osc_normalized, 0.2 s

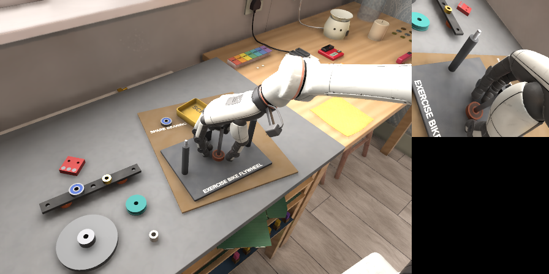R 567 141 38, 0 0 -100, 76 64 0, 40, tips 21 36 176, 34 97 178, 9 97 178, -14 57 94, -30 55 85. Base. Camera 125 488 641, 59 -40 -70, -50 -86 7

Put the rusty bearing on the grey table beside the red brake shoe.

[-0.003, 0.005, -0.008, 0.000, 0.000, 0.000, 0.41, 0.000, 0.000, 0.000, 0.000, 0.000, 0.000, 0.000, 0.000, 0.000, 0.000, 0.000, 0.000, 0.000, 0.000, 0.000, 0.000, 0.000, 0.000]
